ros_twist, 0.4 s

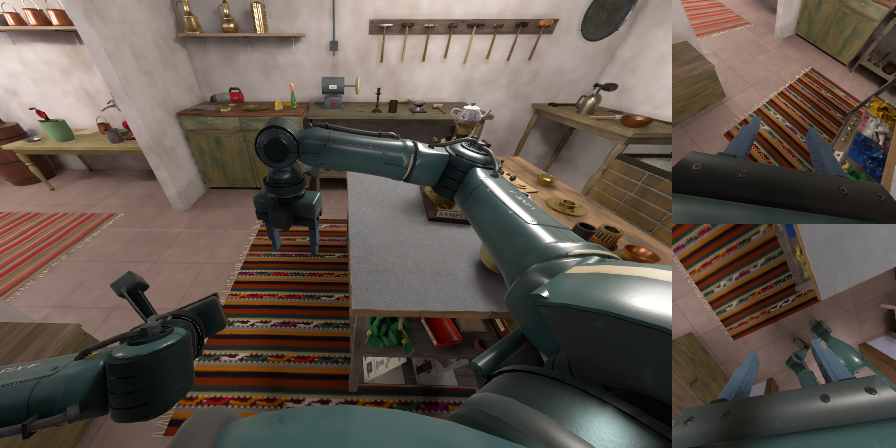R 443 -116 232, -1 0 -100, -64 -77 0, 72. L 422 91 181, 79 6 -61, 8 -100 1, 63. Base. Head -27 38. Camera 106 -40 550, 70 -35 -62, -45 -89 0

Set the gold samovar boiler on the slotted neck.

right_twist: {linear: {x: 0.000, y: 0.000, z: 0.000}, angular: {x: 0.00, y: 0.00, z: 0.00}}
right_gripper: {position: 0.072}
left_twist: {linear: {x: 0.000, y: 0.000, z: 0.000}, angular: {x: 0.00, y: 0.00, z: 0.00}}
left_gripper: {position: 0.063}
cmd_vel: {linear: {x: -0.040, y: -0.028}, angular: {z: 0.077}}
head: {pan: 0.00, tilt: 0.00}
